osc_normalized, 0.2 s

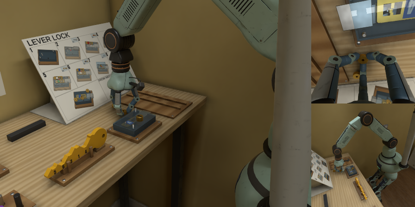R 518 65 16, 1 1 -100, 42 91 1, 19, tips 0 -18 145, 16 8 145, -15 8 145. Base. Camera -184 575 442, 66 -63 -42, -69 -72 0

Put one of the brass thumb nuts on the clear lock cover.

[0.000, 0.000, 0.000, 0.000, 0.000, 0.000, 0.94, 0.000, 0.000, 0.000, 0.000, 0.000, 0.000, 0.000, 0.000, 0.000, 0.000, 0.000, 0.000]
